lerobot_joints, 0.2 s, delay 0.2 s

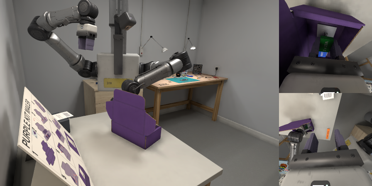R joints 140 34 -98 102 -53 105 -68, 402 -152 410, 10 -9 -99, -70 -71 0, 50. L joints 110 22 -118 100 106 -68 -64, 512 71 63, 0 1 -100, -71 70 1, 31. Torso joints 397. Base. Camera 1260 33 437, -95 10 -29, 9 99 4
{"right_j1.pos": 140.3, "right_j2.pos": 34.4, "right_j3.pos": -98.2, "right_j4.pos": 101.7, "right_j5.pos": -52.6, "right_j6.pos": 104.7, "right_j7.pos": -68.0, "right_grip.pos": 53, "left_j1.pos": 109.6, "left_j2.pos": 21.6, "left_j3.pos": -118.0, "left_j4.pos": 99.6, "left_j5.pos": 105.9, "left_j6.pos": -68.0, "left_j7.pos": -64.4, "left_grip.pos": 34, "t1.pos": 397.4, "forward.pos": 0.0, "left.pos": 0.0, "turn_left.pos": 0.0}

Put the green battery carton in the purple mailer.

{"right_j1.pos": 140.2, "right_j2.pos": 34.5, "right_j3.pos": -98.2, "right_j4.pos": 101.8, "right_j5.pos": -52.6, "right_j6.pos": 104.7, "right_j7.pos": -68.0, "right_grip.pos": 53, "left_j1.pos": 106.8, "left_j2.pos": 20.6, "left_j3.pos": -120.4, "left_j4.pos": 99.2, "left_j5.pos": 103.2, "left_j6.pos": -64.6, "left_j7.pos": -62.9, "left_grip.pos": 48, "t1.pos": 397.8, "forward.pos": 0.0, "left.pos": -0.1, "turn_left.pos": 0.0}
